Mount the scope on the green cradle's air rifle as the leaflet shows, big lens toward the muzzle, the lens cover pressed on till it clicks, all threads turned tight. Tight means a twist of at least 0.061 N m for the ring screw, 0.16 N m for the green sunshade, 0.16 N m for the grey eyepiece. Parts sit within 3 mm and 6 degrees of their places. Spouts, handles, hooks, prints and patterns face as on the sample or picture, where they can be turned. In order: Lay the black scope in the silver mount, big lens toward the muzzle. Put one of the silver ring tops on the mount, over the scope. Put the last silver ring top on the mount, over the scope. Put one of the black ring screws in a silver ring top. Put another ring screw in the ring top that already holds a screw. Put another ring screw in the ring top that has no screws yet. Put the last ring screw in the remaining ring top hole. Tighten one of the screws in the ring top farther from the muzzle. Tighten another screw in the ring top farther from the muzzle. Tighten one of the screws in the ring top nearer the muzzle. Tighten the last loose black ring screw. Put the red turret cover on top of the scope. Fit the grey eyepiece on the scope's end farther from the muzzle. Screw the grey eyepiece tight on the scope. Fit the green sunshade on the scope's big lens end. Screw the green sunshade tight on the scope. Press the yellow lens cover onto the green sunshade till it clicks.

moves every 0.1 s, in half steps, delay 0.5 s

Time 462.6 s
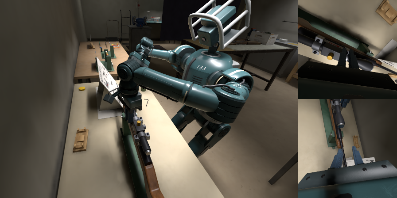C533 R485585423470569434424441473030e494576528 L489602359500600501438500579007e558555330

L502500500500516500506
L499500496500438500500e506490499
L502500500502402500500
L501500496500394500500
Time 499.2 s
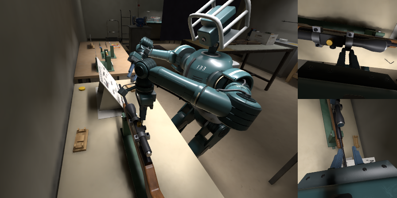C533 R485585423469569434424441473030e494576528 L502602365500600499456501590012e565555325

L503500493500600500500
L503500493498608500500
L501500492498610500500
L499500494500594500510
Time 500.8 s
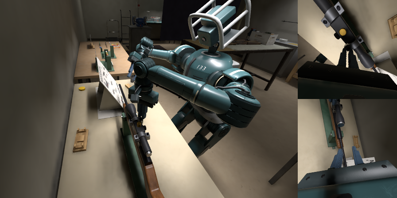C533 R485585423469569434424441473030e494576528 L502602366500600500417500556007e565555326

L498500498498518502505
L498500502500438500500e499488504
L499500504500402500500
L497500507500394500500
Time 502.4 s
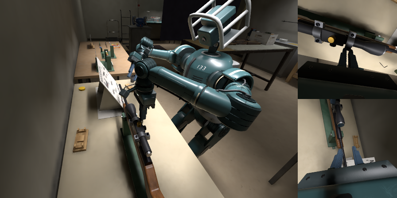C533 R485585423469569434424441473030e494576528 L502602365500600500481500598007e565557325

L497502507502394500500
L495500505502408500488
L498500500500482500500
L501500496498564500500e504500497
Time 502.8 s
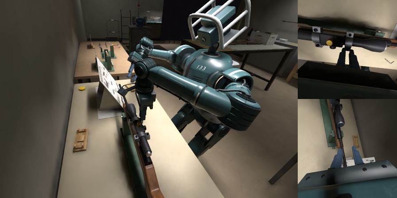C533 R485585423469569434424441473030e494576528 L502602365500600499456500590012e565556325

L503500493498600500500
L501500494500606500500
L501498494500608500500
L499498494500594502510
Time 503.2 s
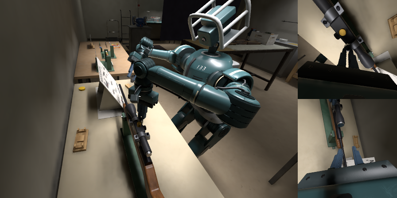C533 R485585423469569434424441473030e494576528 L502602366500600500417500556007e565555326

L498500498500518502505
L497500505500436502500e501486504
L499500506500402500500
L499498506500394500500
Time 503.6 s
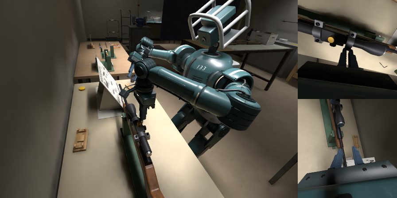C533 R485585423469569434424441473030e494576528 L503602365501600500480500598007e565557325

L497500505500392500500
L494500503500408500488
L498500500500484500500
L501500496500564500500
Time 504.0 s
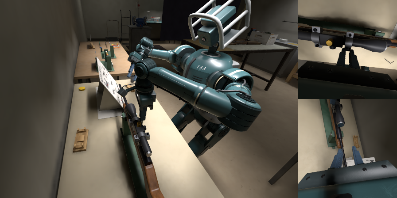C533 R485585423469569434424441473030e494576528 L502602365500600500457500590012e565555325

L503500493500600500500
L501500494500608500500e503508495
L501500494500610500500
L499500494498594502510
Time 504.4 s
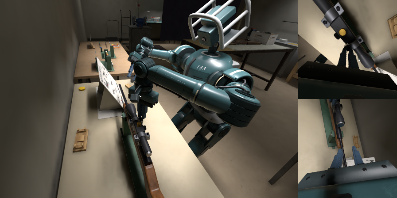C533 R485585423469569434424441473030e494576528 L502602366500600499417501556007e565554326

L498500498500518502505
L497500505500438500500
L499500506500404500500e499488504
L499500504500396500500
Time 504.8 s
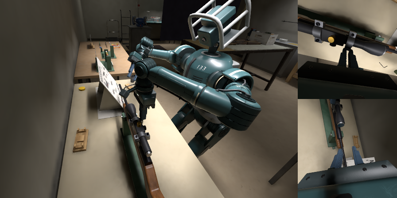C533 R485585423469569434424441473030e494576528 L503602365500600500480500598007e565556325

L497500505502394500500
L495500505502408500488
L498500500500482500500e500492502
L501500496498562500500
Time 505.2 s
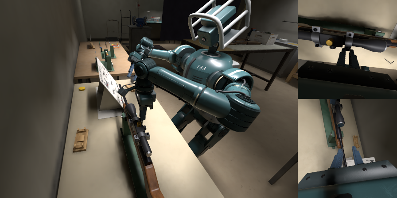C533 R485585423470569434424441473030e494576528 L502602365500600499457501590012e565556325

L503500493498600500500
L501500494500600500500
L499500496500562500500
L500500498500524502500
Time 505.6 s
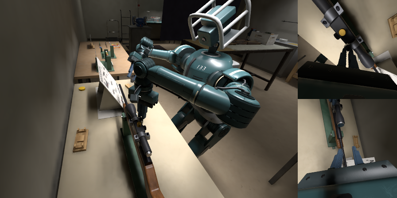C533 R485585423469569434424441473030e494576528 L502602366501600500418501557007e565554326

hold
hold
L497500496498546500500
L499500494498576500510
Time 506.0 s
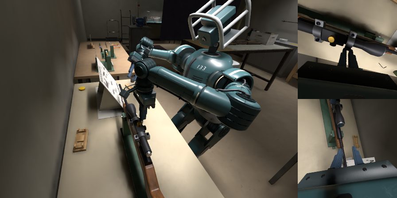C533 R485585423469569434424441473030e494576528 L502602365501600500466501594007e565556325

L498500498500514500505
L499500504500436500500e501488504
L499500504500402500500
L499500506500396502500
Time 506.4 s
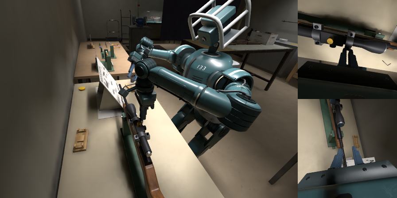C533 R485585423469569434424441473030e494576528 L503602365500600499482501598007e565557325

L497500507502394500500
L497500505502408500488
L498500500500484500500
L501500496498564500500e502502498
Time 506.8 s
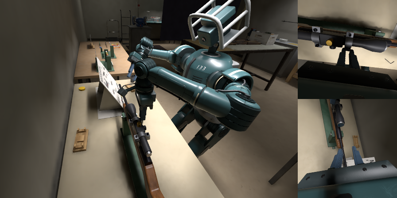C533 R485585423469569434424441473030e494576528 L502602365500600499457501590012e565556325

L503500493500600500500
L503500493500606500500
L501500494498606500500
L499500494498592500510
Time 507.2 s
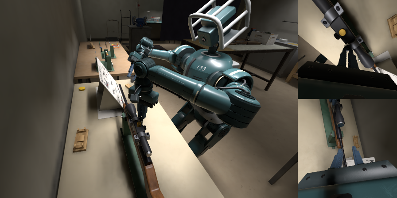C533 R485585423469569434424441473030e494576528 L502602366500600500418500557007e565555326

L498500498500518500506e502496500
L499502504500436500500
L501502504500400500500
L499500506502394502500
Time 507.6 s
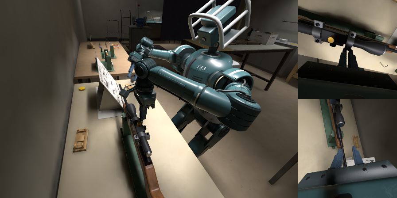C533 R485585423469569434424441473030e494576528 L503602365500600500481501598006e565557325

L495500505502394500500
L495500505500410500488
L500500502500484500500
L501500496500562500500e506500497
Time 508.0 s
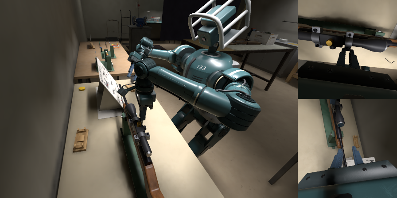C533 R485585423469569434424441473030e494576528 L502602365500600499457501590012e565556325

L503500493500598500500
L501500494498606500500
L499500492498606500500
L499500494500590502510
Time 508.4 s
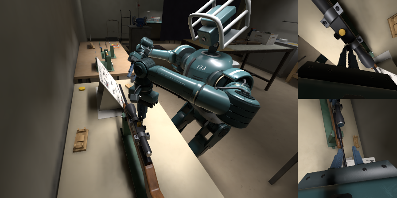C533 R485585423469569434424441473030e494576528 L502602366500600500418500557007e565555326

L498500498500518502506
L499502504500438500500
L499502504500400500500e501484504
L497500505500394500500
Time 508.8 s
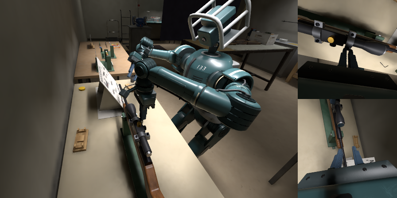C533 R485585423469569434424441473030e494576528 L503602365501600499481501598006e565557325

L497498505500396500500
L497500505502410500488
L500500500500484500500
L501500496500562500500
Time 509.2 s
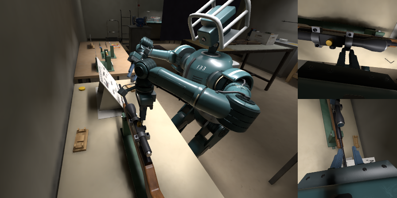C533 R485585423469569434424441473030e494576528 L502602365500600500457500590012e565556325

L503500493500598500500
L501500494498606500500e505506495
L501500494498606500500
L499500494500590500510
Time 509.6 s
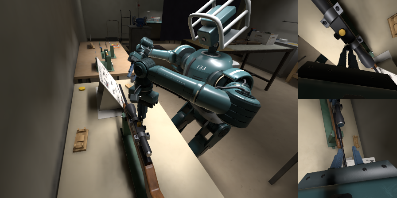C533 R485585423469569434424441473030e494576528 L502602366500600499418500558007e565554326

L498500498500518500506
L499500504500438502500
L501500504500400500500
L501500504500394500500e501486504
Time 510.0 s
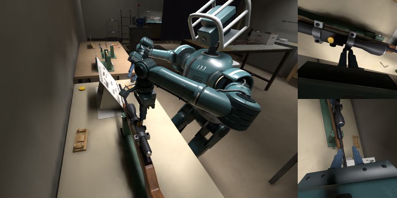C533 R485585423469569434424441473030e494576528 L503602365500600499481501598006e565556325

L495500505500396500500
L495500505502410500485
L500500500500484500500
L501500496500562500500
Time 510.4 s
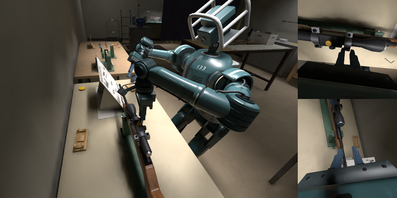C533 R485585423469569434424441473030e494576528 L502602365500600500457500590016e565556325

L503500495500598500500e503508495
L503500493500604502500
L501500494498604500500
L499500494498590500510
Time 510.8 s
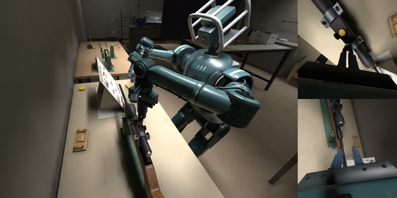C533 R485585423469569434424441473030e494576528 L502602366500600500419500558007e565555326

L498500498500516500506
L501502504500438500500e499488504
L501502504500402500500
L497500507500396500500
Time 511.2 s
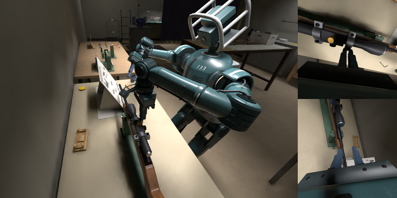C533 R485585423469569434424441473030e494576528 L502602365500600500482500598006e565557325

L495500507502394500500
L497500505502410500488
L500500500500484500500
L501500496498562500500e504500497
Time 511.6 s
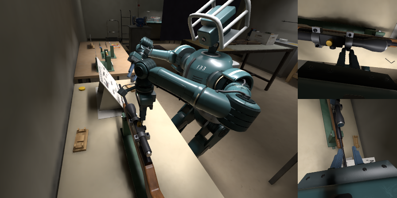C533 R485585423469569434424441473030e494576528 L502602365500600499458501591012e565556325

L503500493498598500500
L501500494500604500500
L501500494500606500500
L499500494500592502510
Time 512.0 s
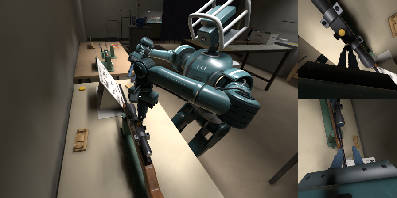C533 R485585423469569434424441473030e494576528 L502602366500600500419501558007e565555326

L498500498500516502506
L499500504500436500500e501486504
L501500504500402498500
L499500504500396500500
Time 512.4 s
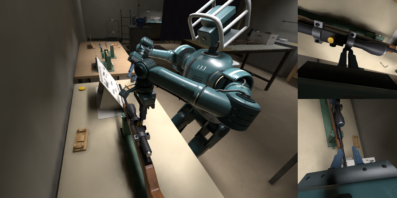C533 R485585423469569434424441473030e494576528 L503602365500600500482500598006e565557325

L497500505500396500500
L497500505500410500488
L498500502500484500500
L501502496500562500500
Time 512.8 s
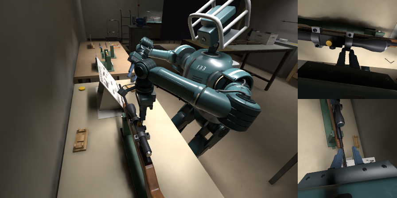C533 R485585423469569434424441473030e494576528 L502602365500600500458500591012e565556325

L503500493500598500500
L503500493500598500500
L501500496500560500500e504500497
L500500498498520500500
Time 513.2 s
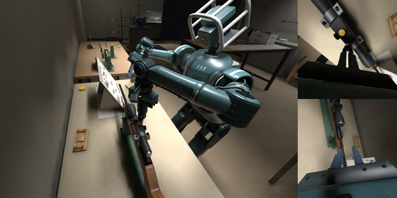C533 R485585423469569434424441473030e494576528 L502602366500600499419501558007e565555326

hold
L498500500500500500500
hold
L500500500500508502500
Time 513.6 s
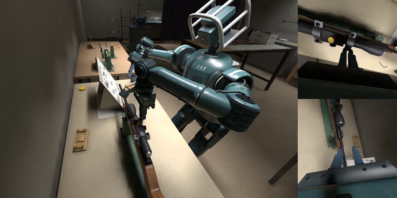C533 R485585423469569434424441473030e494576528 L502602365500600500468500595006e565556325

L500502498500544502500
L499502496500568500510
L498502500500512500506
L499502504500438500500
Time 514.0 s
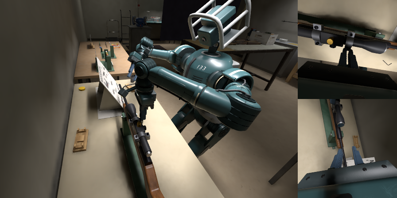C533 R485585423469569434424441473030e494576528 L502602365500600499470501595006e565556325

L499500504500402500500
L499500504502396500500e501486504
L497500505502398500500
L497500505500412500488
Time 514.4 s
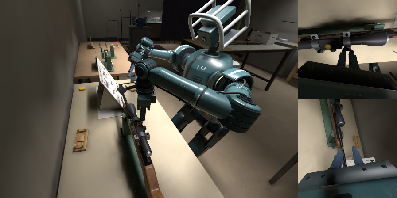C533 R485585423469569434424441473030e494576528 L502602364500600500493500600012e565557325

L498500502500484500500
L501500496500560500500
L501500494500596500500
L501500494498606500500
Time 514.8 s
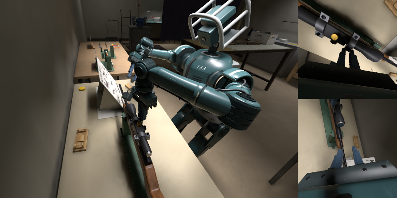C533 R485585423469569434424441473030e494576528 L502602365500600500426500567012e565555325

L499500492498606502500e505506495
L499500494500592502510e504502497
L498500498500518500506
L498502502500440500500
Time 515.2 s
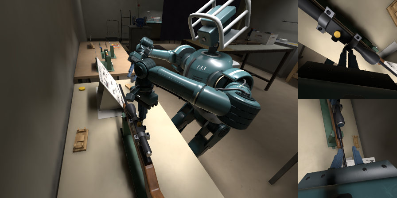C533 R485585423469569434424441473030e494576528 L502602365501600500445500583007e565556325

L499500504500404500500
L499500506500398500500
L497500507500396500500
L497500505500410500487
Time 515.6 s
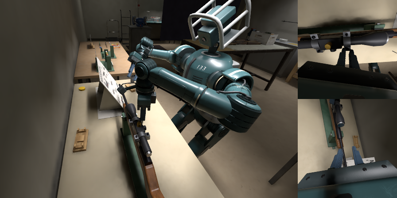C533 R485585423469569434424441473030e494576528 L502602364500600500493500600013e565557325

L498500500500484500500e500494502
L501500496500562500500
L501500494500598500500
L501500494500604500500
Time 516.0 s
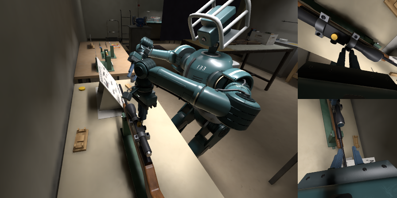C533 R485585423469569434424441473030e494576528 L502602366500600499426501567012e565555325

L499500492500604502500
L499500494498592502510e502504498
L498500498498518502505
L499502504500440500500
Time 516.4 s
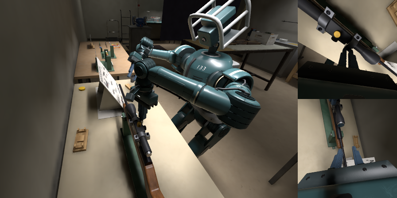C533 R485585423469569434424441473030e494576528 L502602365501600500445501584007e565556325

L499502504502404500500
L497500505500398500500
L497498505500396500500e497484507
L497500505500410500488
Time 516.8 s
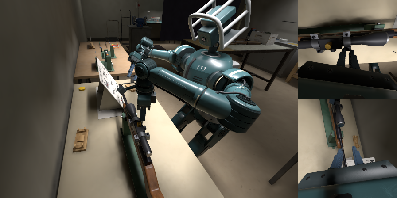C533 R485585423469569434424441473030e494576528 L502602365500600500493500600015e565557325

L500500500500484500500
L501500496500562500500
L503500493500596500500
L501500494500604500500
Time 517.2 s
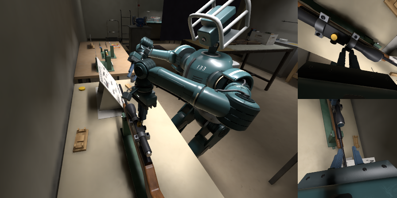C533 R485585423469569434424441473030e494576528 L502602366500600499426501568012e565555326

L499500494498604500500e505506495
L499500494498590502510
L498500498500518502505
L499500504500440500500
